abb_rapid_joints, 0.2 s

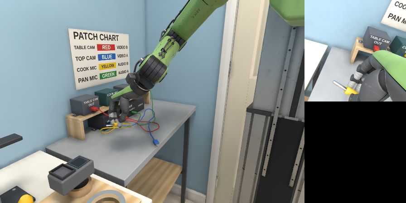R joints -37 51 121 -85 129, 277 -453 929, 25 -4 -97, -4 -100 3, 9, tips 15 34 124, 24 57 125, 6 58 125, -10 43 56. Torso joints 850. Base. Camera 630 4 1174, -73 -62 -29, -65 76 -1
MoveAbsJ [-36.8,51.5,121.0,-84.8,129.0], vmax, fine, tool0;
g_MoveTo 8.6;
Set_thumb [15.2,34.0,124.2];
Set_index [24.4,57.4,125.3];
Set_middle [6.1,57.9,125.1];
Set_ring [-10.1,43.0,56.2];
Set_torso [850.0];
Set_base [0.0,0.0,0.0];

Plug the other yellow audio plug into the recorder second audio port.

MoveAbsJ [-37.0,51.6,121.0,-84.6,129.2], vmax, fine, tool0;
g_MoveTo 0.0;
Set_thumb [16.2,48.0,119.8];
Set_index [22.4,50.7,122.8];
Set_middle [5.6,51.0,122.1];
Set_ring [-10.0,42.2,56.7];
Set_base [0.0,0.0,-4.6];
